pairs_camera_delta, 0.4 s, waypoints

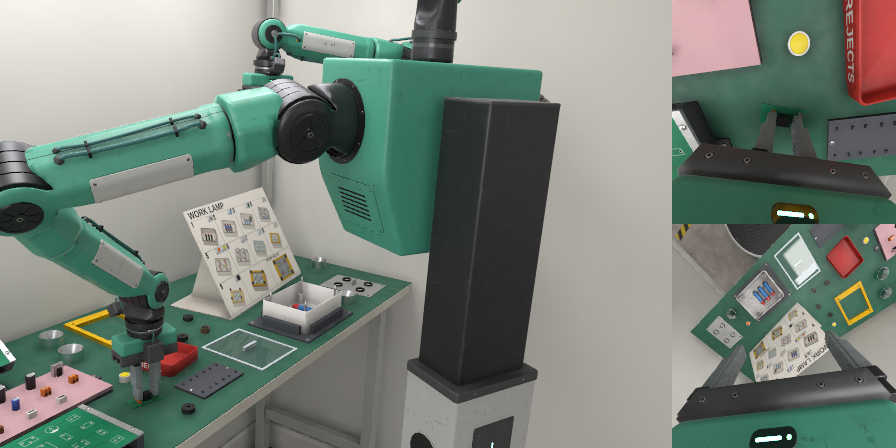R -164 -230 1431, -6 97 24, -85 8 -51, 110. L -364 319 1161, -5 97 24, 73 -13 67, 22. Base. Camera 635, 6 -97 -24

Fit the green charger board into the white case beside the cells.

R: position x=+4 y=+7 z=+9 rotation rx=+0.0 ry=+0.0 rz=-0.1 grip=-40 | L: position x=+0 y=-11 z=-3 rotation rx=+0.0 ry=+0.0 rz=+0.1 grip=-22 | base forward=+0 left=+0 turn_left=+0.0
